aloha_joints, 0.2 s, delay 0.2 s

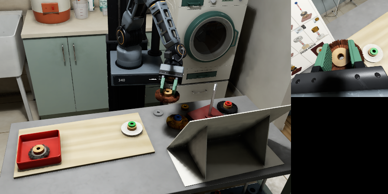R joints -26 19 117 -105 42 -48, 576 114 213, 85 -31 -42, -34 -94 1, 36. Torso joints 524. Camera 1489 -114 814, -82 12 -57, 12 99 4
[-0.449, 0.335, 2.048, -1.826, 0.733, -0.835, 0.39, 0.524]

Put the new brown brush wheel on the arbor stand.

[-0.633, 0.296, 1.988, -1.707, 0.720, -0.987, 0.01, 0.524]
